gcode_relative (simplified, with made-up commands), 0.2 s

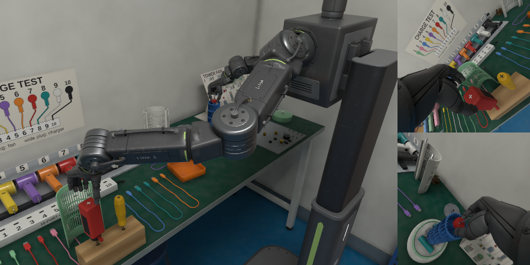R 549 -54 1024, 1 1 -100, 98 22 1, 10, tips 13 24 105, 14 55 106, 5 38 58, -9 34 52, -18 33 47. L 281 707 1053, -1 9 -100, -100 4 1, 61, tips 13 -3 104, 18 -76 105, 4 -76 106, -10 -76 102, -23 -75 92. Base. Camera -360 953 1582, 62 -62 -48, -70 -72 2

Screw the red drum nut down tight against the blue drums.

T1 G91 G1 X0.0 Y0.0 Z0.0 A0.0 B0.0 C0.0 S11.1
T1 M100 (thumb) -1.7 -15.3 2.8
T1 M100 (index) -3.6 14.5 3.6
